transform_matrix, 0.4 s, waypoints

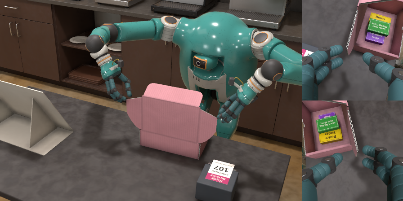R 630 -170 214, 7 60 -80, 99 -11 0, 32, tips 0 -25 145, 12 24 146, -12 24 147. L 592 215 218, 22 -58 -79, -94 -33 -1, 32, tips 0 25 146, 12 -24 146, -12 -24 147. Base. Camera 1756 504 910, -79 -39 -48, -45 89 1
right matrix: 0.085 0.994 0.068 0.630 0.791 -0.109 0.603 -0.170 0.606 0.002 -0.795 0.214; gripper: 0.032; thumb: 0.000 -0.025 0.145; index: 0.012 0.024 0.146; middle: -0.012 0.024 0.147
left matrix: 0.256 -0.943 0.215 0.592 -0.744 -0.334 -0.579 0.215 0.618 -0.012 -0.786 0.218; gripper: 0.032; thumb: 0.000 0.025 0.146; index: 0.012 -0.024 0.146; middle: -0.012 -0.024 0.147
base: 0.000 0.000 0.000

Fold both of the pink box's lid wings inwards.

right matrix: 0.095 0.992 0.079 0.631 0.788 -0.123 0.603 -0.158 0.608 0.006 -0.794 0.198; gripper: 0.027; thumb: 0.000 -0.021 0.144; index: 0.012 0.021 0.145; middle: -0.012 0.021 0.146
left matrix: 0.258 -0.942 0.215 0.596 -0.742 -0.335 -0.580 0.205 0.619 -0.010 -0.786 0.203; gripper: 0.026; thumb: 0.000 0.020 0.144; index: 0.012 -0.021 0.145; middle: -0.012 -0.021 0.146
